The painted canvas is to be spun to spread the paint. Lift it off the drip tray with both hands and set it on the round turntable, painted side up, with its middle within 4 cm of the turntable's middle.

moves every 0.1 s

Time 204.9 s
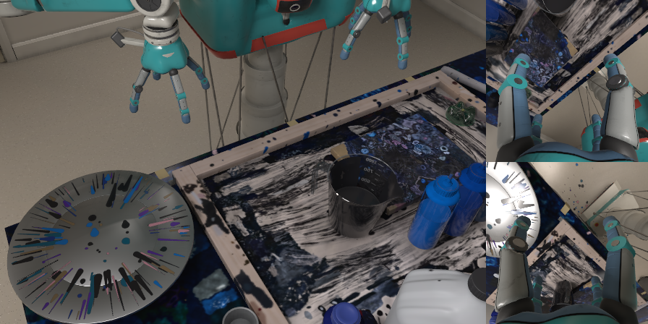C547 R466644429501600501588499547126t500427623i572500623m500572623r428500623e398599450 L564626445500600500412501453126t500573623i573500623m500427623r427500623e616584493

R500499501t500501500i499500500m500499500r501500500 L500499501t500499500i499500500m500501500r501500500
R503499502502500497500t500509500i491500500m500491500r509500500 L501499502499500500500t500491500i491500500m500509500r509500500
R508501503505500493500t500512500i488500500m500488500r512500500 L503499503497500501500t500488500i488500500m500512500r512500500
R513502505509500488500t500511499i489500499m500489499r511500499 L505499505496500502500t500489500i489500500m500511500r511500500
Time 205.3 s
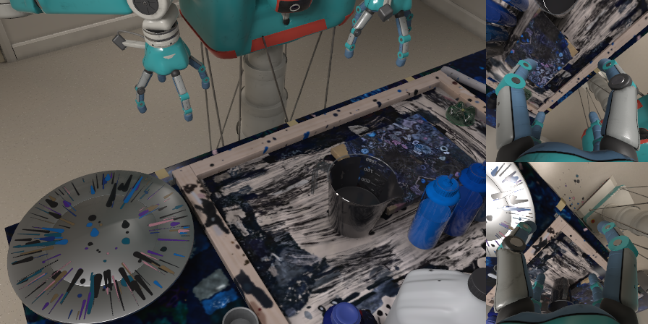C547 R469645430508600506588491547111t500438623i562500624m500562624r438500624e397600450 L565626445499600498411498453112t500563623i563500624m500437624r437500624e617584494

R518503506512500484500t500508499i490500499m500490499r510500499 L508500506495500502500t500492500i489500500m500511500r511500500
R522503507515501480500t500506500i489500500m500489500r511500500 L510501508493500502500t500494500i489500500m500511500r511500500
R526502509518503477500t500505500i488500500m500488500r512500500 L511503510492500502500t500495500i489500500m500511500r511500500
R530502510521505474500t500505500i488500500m500488500r512500500 L513505510491500503500t500495500i489500500m500511500r511500500
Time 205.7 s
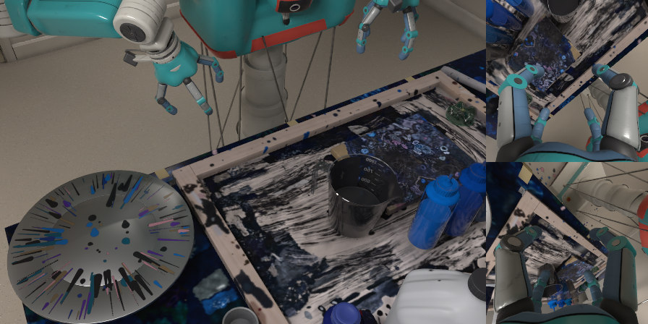C547 R480646434538588528581454537090t500446623i549500623m500549623r451500623e396609450 L569627448496599487412491454091t500554624i550500623m500450623r450500623e626585499

R533501511525507472500t500506500i488500500m500488500r512500500e502553500 L515507511490500504500t500494500i489500500m500511500r511500500
R535500510528510471500t500508500i488500500m500488500r512500500 L516509512489500504500t500492500i489500500m500511500r511500500
R535500509530512472500t500509500i488500500m500488500r512500500 L516510513488500503500t500491500i488500500m500512500r512500500
R533499508532514474500t500509500i493500500m500493500r507500500 L517511514488500503500t500491500i489500500m500511500r511500500
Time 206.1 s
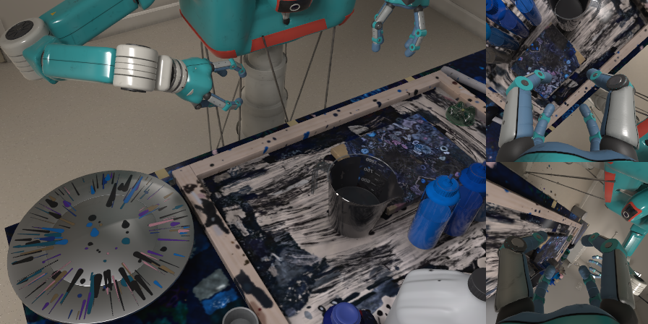C547 R496645438574547548555417497067t500455623i535500623m500535623r465500623e398632452 L576632453491595470412478457068t500545624i537500624m500463624r463500624e638589508

R532499507533516476500t500511500i495500500m500495500r505500500 L517513513488500504500t500491500i494500500m500506500r506500500
R531500505534517479500t500512500i496500500m500496500r504500500e512555523 L517515513488500504500t500488500i495500500m500505500r505500500
R530501503535518482500t500503500i494500499m500494499r506500499e514552527 L517517513488501504500t500496499i493500498m500507498r507500498
R529503502536519485500t500511497i480500493m500480493r520500493 L517518513488500504500t500487496i480500493m500520493r520500493
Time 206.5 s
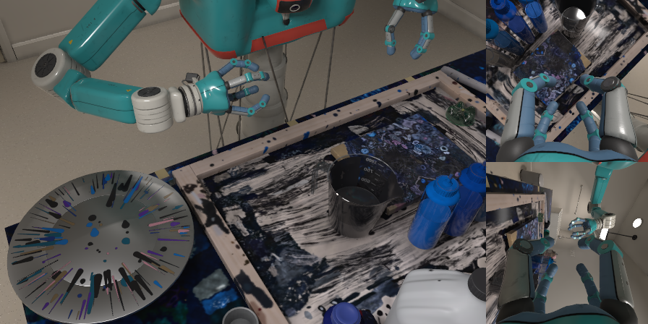C547 R510644439593498537521421443050t500466623i529500623m500529623r471500623e403655461 L584639458486587453414466462049t500534623i528500623m500472623r472500623e650596521

R527505501537519488500t500503499i496500499m500496499r504500499 L517518513488500504500t500496499i496500499m500504499r504500499
R526508500537519491500t500512497i488500496m500488496r512500496 L516520513488500504500t500489497i489500496m500510496r510500496
R526510499538518494500t500499501i510500503m500510503r490500503 L516521513488500504500t500502502i510500503m500490503r490500503
R526513499538517497500t500497502e504510512 L516522512489500504500
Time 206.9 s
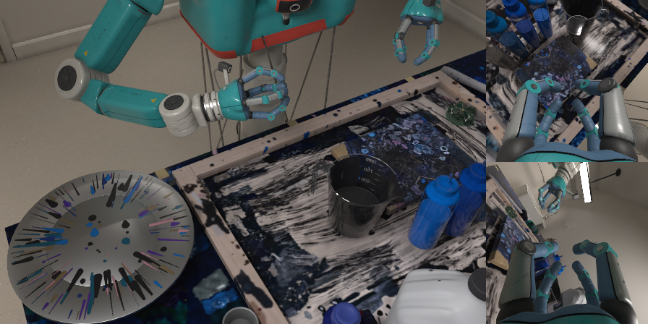C547 R522648438597475502492464407037t500473622i523500621m500523621r477500621e408668473 L591648463481577439416455469037t500527622i523500621m500477621r477500621e658605537

R525516499538517500500t500495502e502503501 L517523512488500504500
R525520499539515504500e507504496 L517525512488500504500
R525523500539514506500e514509495 L517526512488500504500
R525524502538512508500e520512493 L516526512488500504500
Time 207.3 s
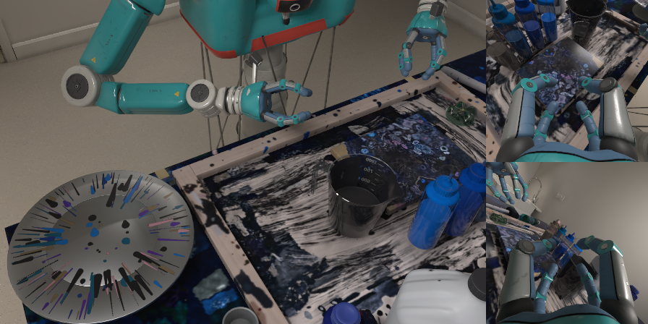C547 R532658437595489469472520406048t500469623i530500623m500530623r470500623e411671472 L599659467477563426419445478047t500530623i530500623m500470623r470500623e662615555

R525528504537509512500e526516494 L516527512488500504500
R523526505534507513500e530517493 L515525511489500503500e496527538
R521524507530504513500e532516495 L514523509490500503500e493530535
R518520507525502512500e530513494 L512521508492500502500e491529531
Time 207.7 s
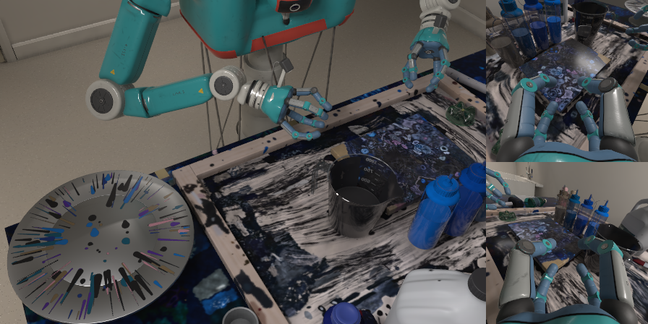C547 R542670440591523464458554427048t500469623i530500623m500530623r470500623e424678470 L605670472474550417422438488047t500530623i530500623m500470623r470500623e660626572

R515517506521501510500e528511496 L510518507493500502500e490527526
R512514505517500509500e524509497 L508515505494500502500e490524522
R509510505513500507500e519505495 L506511504495500501500e490521518
R506505503508500505500e512501494 L504507503497500501500
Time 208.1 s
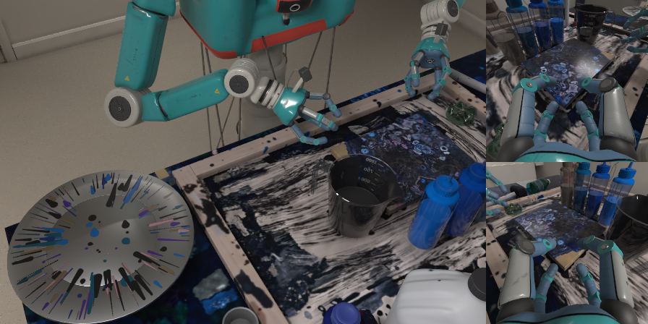C547 R547676443587541472451564441048t500469623i530500623m500530623r470500623e434682468 L608676474472543414423436493047t500530623i530500623m500470623r470500623e656636581

hold
R500499500
hold
hold
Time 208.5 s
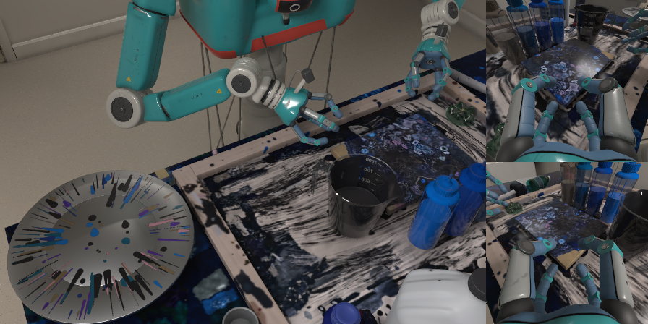C547 R547676443586542472450564442048t500469623i530500623m500530623r470500623e436682467 L608677474472542414424436493047t500530623i530500623m500470623r470500623e655637582

hold
hold
R500498500 L500498501
L500497501
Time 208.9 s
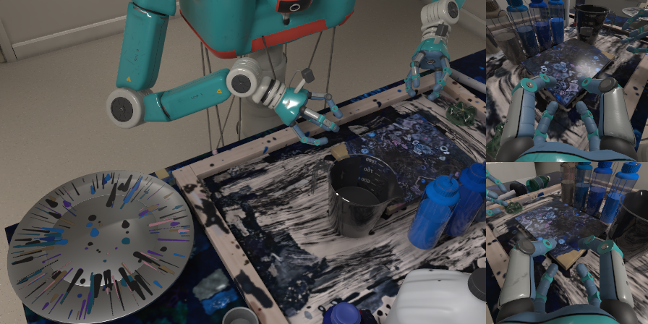C547 R547676443586542472450564442048t500469623i530500623m500530623r470500623e436682467 L608676474472542414424436493047t500530623i530500623m500470623r470500623e655637582

hold
hold
R500500500 L499500500
R501506500 L499507498499499500500
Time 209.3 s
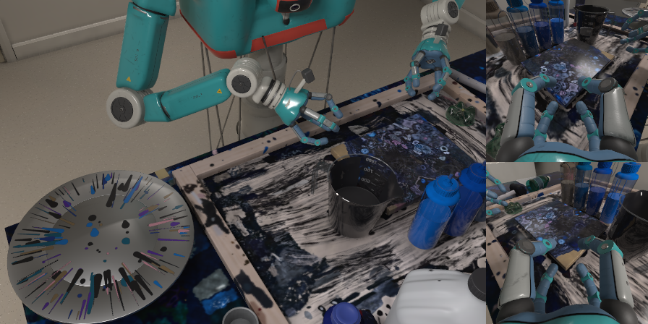C547 R548677442586542472450564442048t500469623i530500623m500530623r470500623e436682467 L608677474472542414424436493047t500530623i530500623m500470623r470500623e655637582

R503515500500499500500 L499515495e491524500
R505521499500498500500 L499521493500499500500e488530499
R506525499 L499523492500498499500e486530498
R504523499501499500500 L500521494e487526500
